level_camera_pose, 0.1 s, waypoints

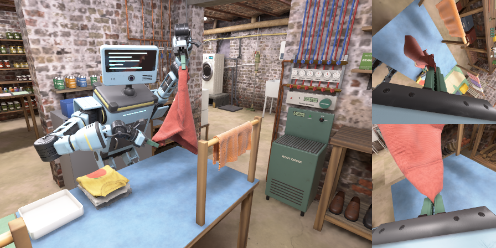R -153 457 1021, 77 54 34, 41 -1 -91, 5. L -10 78 1124, 6 88 -47, -12 -46 -88, 3. Base. Camera 1478, 0 32 95, 100 -1 0
R462614505577554534541499409005 L497520531506588453488454412003 B500500500

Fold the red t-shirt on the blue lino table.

R459612501576555536543500410007 L498520531506588452489453412005
